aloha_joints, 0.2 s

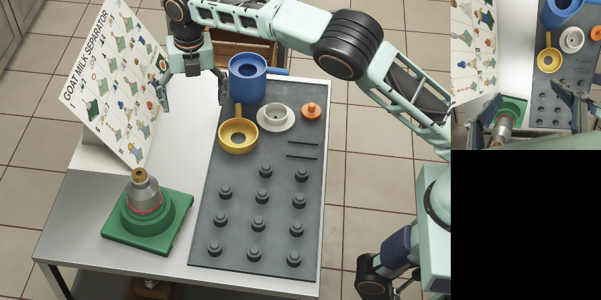R joints 3 48 -30 63 23 75 42, 623 -186 1065, 0 1 -100, -95 -31 -1, 117. Torso joints 412. Base. Camera 391 712 2028, 11 -62 -78, -99 -16 -2
[0.044, 0.832, -0.516, 1.098, 0.398, 1.305, 0.731, 0.84, 0.412, 0.000, 0.000, 0.000]

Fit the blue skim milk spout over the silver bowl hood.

[0.126, 0.831, -0.521, 1.101, 0.389, 1.305, 0.520, 0.84, 0.412, 0.000, 0.000, 0.000]
